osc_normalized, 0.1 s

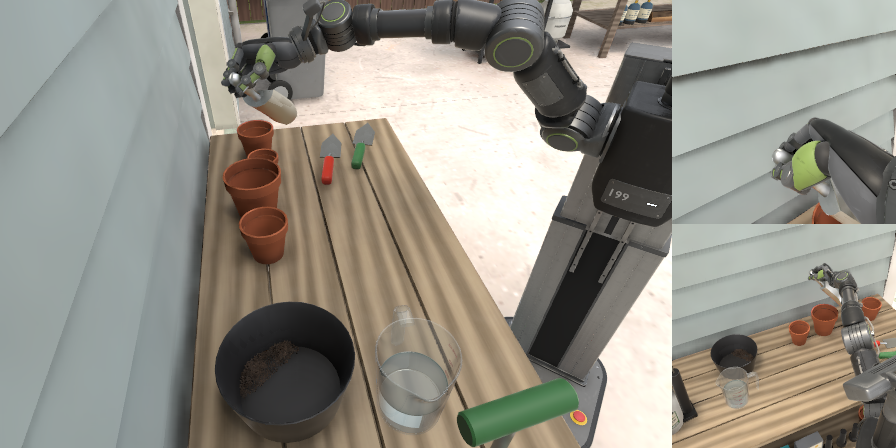R 467 -670 1244, 85 -1 -53, 4 -100 9, 9, tips 15 36 112, 24 63 113, 6 59 113, -12 57 110, -28 61 99. Camera 986 -88 1558, -62 -44 -65, -57 82 -2

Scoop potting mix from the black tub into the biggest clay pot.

[0.012, 0.091, -0.045, -0.042, 0.091, 0.050, 0.99, 0.000, 0.000, 0.000, 0.000, 0.000, 0.000, 0.000, 0.000, 0.000, 0.000, 0.000, 0.000, 0.000, 0.000, 0.000]
